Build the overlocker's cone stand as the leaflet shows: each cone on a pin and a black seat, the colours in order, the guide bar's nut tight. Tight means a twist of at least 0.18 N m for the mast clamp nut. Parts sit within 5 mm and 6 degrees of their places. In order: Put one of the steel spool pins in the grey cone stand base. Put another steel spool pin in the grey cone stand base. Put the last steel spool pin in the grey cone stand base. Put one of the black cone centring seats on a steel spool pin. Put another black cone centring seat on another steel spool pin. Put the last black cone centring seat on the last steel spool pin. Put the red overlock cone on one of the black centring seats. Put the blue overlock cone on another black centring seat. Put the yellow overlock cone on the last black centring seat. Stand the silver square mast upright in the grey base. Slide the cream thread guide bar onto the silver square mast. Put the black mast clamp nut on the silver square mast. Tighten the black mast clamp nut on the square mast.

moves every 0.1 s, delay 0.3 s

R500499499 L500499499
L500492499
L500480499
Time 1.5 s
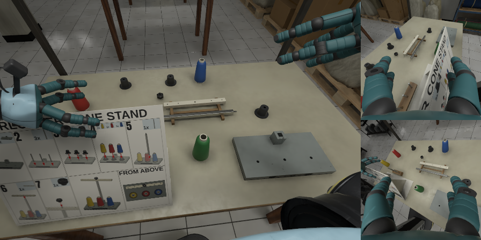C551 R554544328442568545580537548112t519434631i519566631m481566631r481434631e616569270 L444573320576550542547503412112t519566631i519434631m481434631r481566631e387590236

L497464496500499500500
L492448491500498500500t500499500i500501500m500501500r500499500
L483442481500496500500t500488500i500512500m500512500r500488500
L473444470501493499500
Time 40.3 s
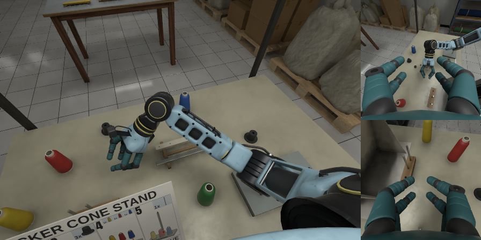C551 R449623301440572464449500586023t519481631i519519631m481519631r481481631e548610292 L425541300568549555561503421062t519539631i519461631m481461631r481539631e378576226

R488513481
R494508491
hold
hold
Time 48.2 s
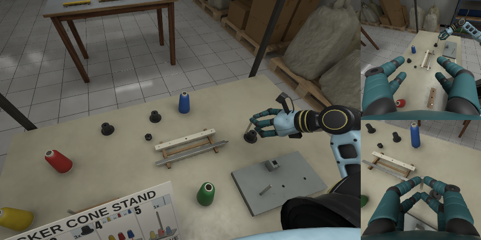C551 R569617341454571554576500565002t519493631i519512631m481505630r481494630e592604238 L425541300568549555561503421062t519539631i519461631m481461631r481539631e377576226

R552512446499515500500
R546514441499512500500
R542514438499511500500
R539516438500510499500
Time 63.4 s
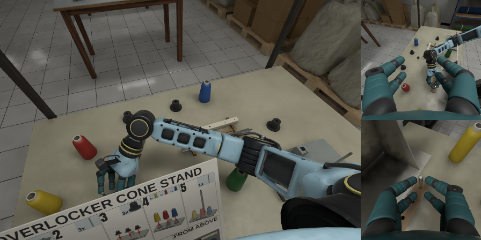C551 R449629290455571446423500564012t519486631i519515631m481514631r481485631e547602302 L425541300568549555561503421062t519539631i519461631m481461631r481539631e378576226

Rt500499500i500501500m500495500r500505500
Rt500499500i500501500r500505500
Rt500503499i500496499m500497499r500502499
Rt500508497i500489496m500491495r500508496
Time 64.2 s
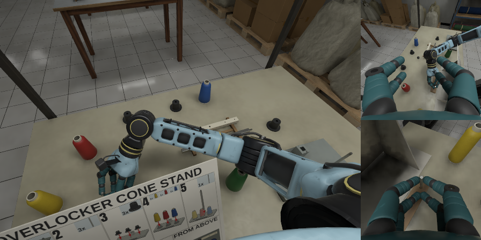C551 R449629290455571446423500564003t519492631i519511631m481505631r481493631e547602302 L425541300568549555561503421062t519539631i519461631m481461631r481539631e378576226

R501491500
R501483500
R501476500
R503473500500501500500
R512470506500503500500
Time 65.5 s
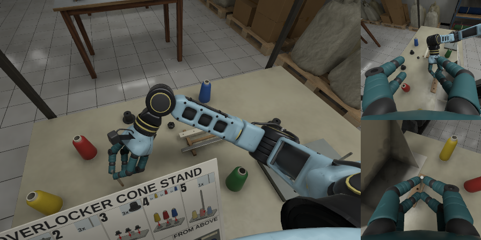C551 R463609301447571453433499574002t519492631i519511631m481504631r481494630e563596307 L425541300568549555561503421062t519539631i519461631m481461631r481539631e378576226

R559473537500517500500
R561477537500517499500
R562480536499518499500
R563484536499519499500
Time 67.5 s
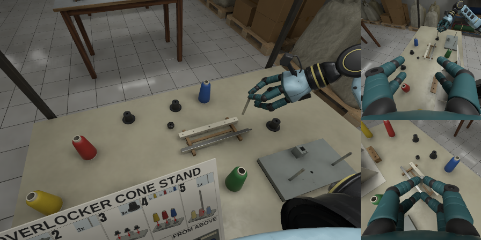C551 R559593344435570528539500592002t519492631i519511631m481504631r481494630e607592259 L425541300568549555561503421062t519539631i519461631m481461631r481539631e377576226

R554528454499526499500
R554529453499526499500
R554529454499526499500
R554529454499526499500
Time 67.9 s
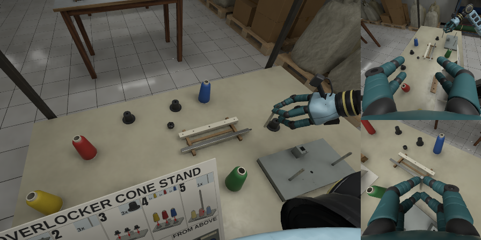C551 R577601333445570545563500577002t519492631i519511631m481504631r481494630e597600239 L425541300568549555561503421062t519539631i519461631m481461631r481539631e377576226

R554529454499526499500t500510496i500482491
R552529455499525499500
R548530458499524500500
R535531468499518500500
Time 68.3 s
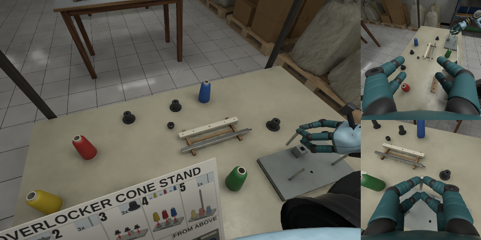C551 R594610320460570559582500557002t519492631i519511631m481504631r481494630e584602223 L424541300568549555561503421062t519539631i519461631m481461631r481539631e377576227

R522531479499511500500
R511523489
hold
R502506498
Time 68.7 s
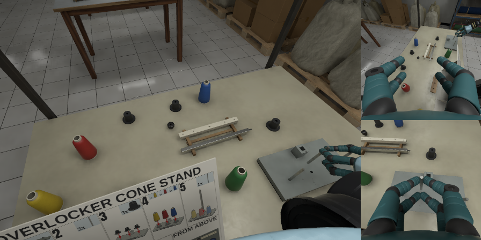C551 R608620308475570566594500535002t519492631i519511631m481504631r481494630e574602216 L424541300568549555561503421062t519539631i519461631m481461631r481539631e377576227

R501502499
hold
hold
hold
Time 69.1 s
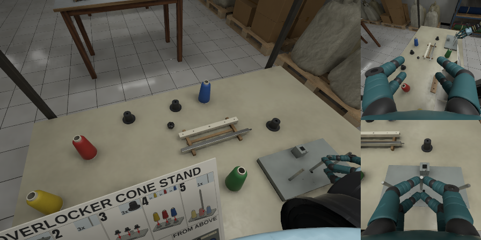C551 R610623306476571566594500534002t519492631i519511631m481504631r481494630e572603215 L424541300568549555561503421062t519539631i519461631m481461631r481539631e377576227

R505501499
R509502498
R510506498
R506509498
R503508499
hold
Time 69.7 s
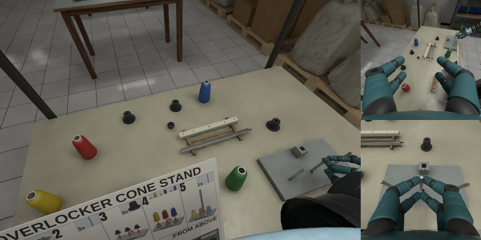C551 R611624306476571566594500534002t519492631i519511631m481504631r481494630e573603216 L424541300568549555561503421062t519539631i519461631m481461631r481539631e377576227

hold
hold
hold
R500504500
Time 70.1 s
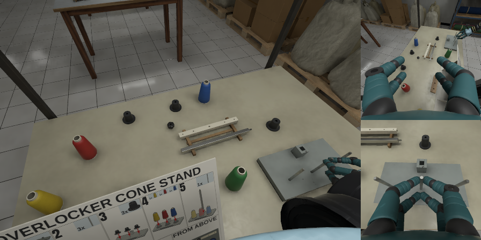C551 R612626306476571566594500534002t519492631i519511631m481504631r481494630e573603216 L424541300568549555561503421062t519539631i519461631m481461631r481539631e377576227

R499507500
R499510500
R499510499t500508497i500486494m500489495r500511495
R500507499t500503499i500495498m500496498r500504498
Rt500499500i500501500m500501500r500499500
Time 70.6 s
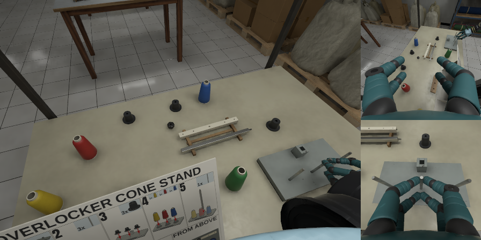C551 R612628306476571566594500534002t519492631i519511631m481504631r481494630e572603216 L424541300568549555561503421062t519539631i519461631m481461631r481539631e377576227

Rt500497500i500503500m500503500r500497500
Rt500495500i500505500m500505500r500495500
Rt500487499i500513499m500514500r500488500
Rt500489499i500509499
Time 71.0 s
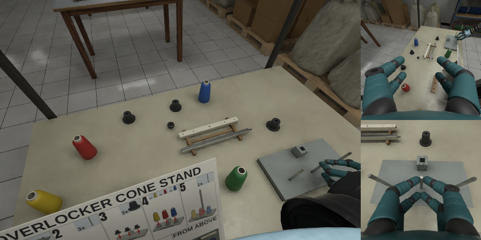C551 R612630306476571566594500534006t519490632i519513632m481506631r481492631e572604216 L424541300568549555561503421062t519539631i519461631m481461631r481539631e377576227

Rt500493500i500504500m500510500
Rr500496500
hold
Rm500501500
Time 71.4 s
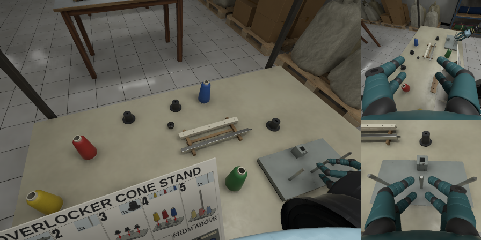C551 R612630306476571566594500534027t519479631i519522631m481519631r481481631e572604216 L424541300568549555561503421062t519539631i519461631m481461631r481539631e377576227

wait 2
R502489494
R504477491500501500500t500495500i500506500m500506500r500494500
R502462498500502500500t500489500i500512500m500512500r500488500
R497454512500504500500
R490459534499507500500m500508500r500492500
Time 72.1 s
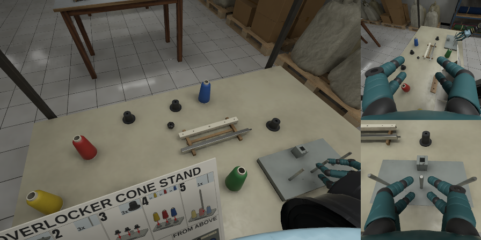C551 R612628305476571566594500533027t519478631i519521631m481521631r481479631e572603215 L424541300568549555561503421062t519539631i519461631m481461631r481539631e377576227

R484471553499509500500
R480484566499511500500t500499500
R479493572500511500500
R478497574500512499500
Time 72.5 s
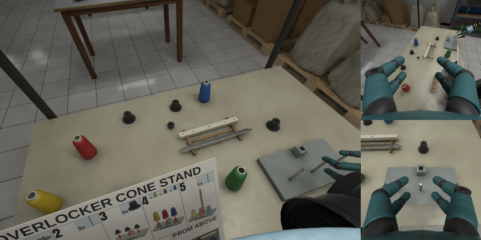C551 R611616310480572567596500529048t519468631i519532631m481532631r481468631e579602218 L424541300568549555561503421062t519539631i519461631m481461631r481539631e377576227

R477500574500512499500
R478510570500511499500
R480523564500510499500e511508546
R484539553500508500500e501509535
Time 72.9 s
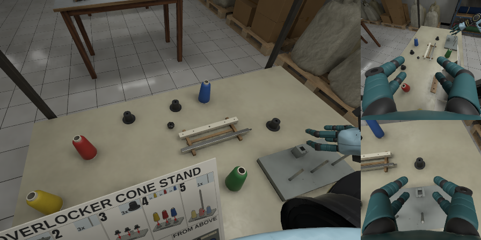C551 R605613332488573567599501517049t519467631i519533631m481533631r481467631e588605232 L424541300568549555561503421062t519539631i519461631m481461631r481539631e377576227

R488550543501507499500e494510525
R492548532e491510519
R495540525
R497525515
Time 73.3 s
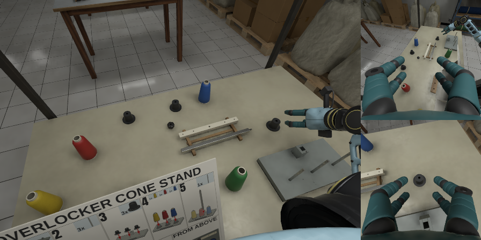C551 R599621352495574567600501507049t519467631i519533631m481533631r481467631e590607245 L424541300568549555561503421062t519539631i519461631m481461631r481539631e377576226

R498514508500500500500
hold
hold
hold
